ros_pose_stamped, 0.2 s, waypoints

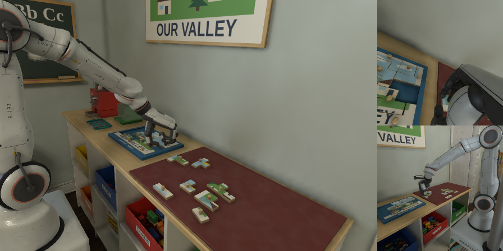R 570 103 58, 2 1 -100, 95 -31 2, 8, tips 24 45 155, 25 87 157, 9 62 105, -14 57 94, -30 55 85. Base. Camera 50 -639 479, 63 70 -33, 75 -65 5
pose: {position: {x: 0.5695, y: 0.1027, z: 0.0581}, orientation: {x: 0.810, y: 0.586, z: 0.011, w: 0.002}}
gripper: {position: 0.0080}
thumb: {thumb_x: 0.0241, thumb_y: 0.0453, thumb_z: 0.1545}
index: {index_x: 0.0249, index_y: 0.0875, index_z: 0.1567}
middle: {middle_x: 0.0093, middle_y: 0.0618, middle_z: 0.1054}
ring: {ring_x: -0.0141, ring_y: 0.0572, ring_z: 0.0941}
little: {little_x: -0.0301, little_y: 0.0552, little_z: 0.0847}
base: {forward: 0.0000, left: 0.0000, turn_left: 0.000}

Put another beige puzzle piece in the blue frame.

pose: {position: {x: 0.5497, y: -0.0234, z: 0.0581}, orientation: {x: 0.916, y: 0.400, z: 0.001, w: 0.005}}
gripper: {position: 0.0076}
thumb: {thumb_x: 0.0242, thumb_y: 0.0447, thumb_z: 0.1545}
index: {index_x: 0.0255, index_y: 0.0874, index_z: 0.1567}
middle: {middle_x: 0.0092, middle_y: 0.0615, middle_z: 0.1054}
ring: {ring_x: -0.0142, ring_y: 0.0572, ring_z: 0.0934}
little: {little_x: -0.0297, little_y: 0.0552, little_z: 0.0849}
base: {forward: -0.0004, left: -0.0001, turn_left: 0.000}
